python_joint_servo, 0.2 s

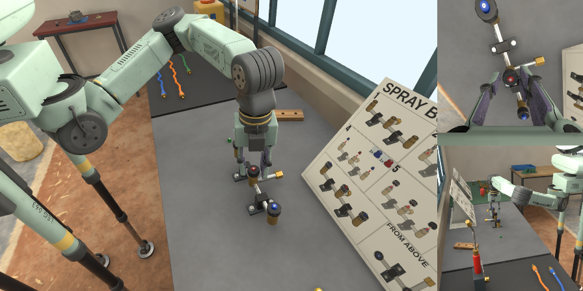R joints -38 110 81 114 68 90 -153, 623 -166 891, 0 0 -100, 97 -25 0, 37. Torso joints 576. Base. Camera 487 -514 1313, 12 73 -68, 97 -23 -8
arm.servo_j([-0.661, 1.923, 1.411, 1.985, 1.188, 1.566, -2.670])
arm.gripper.move(0.037)
torso.move(0.576)
base.move(0.000, 0.000, 0.000)

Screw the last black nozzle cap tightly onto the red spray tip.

arm.servo_j([-0.662, 1.933, 1.415, 1.984, 1.183, 1.561, -2.861])
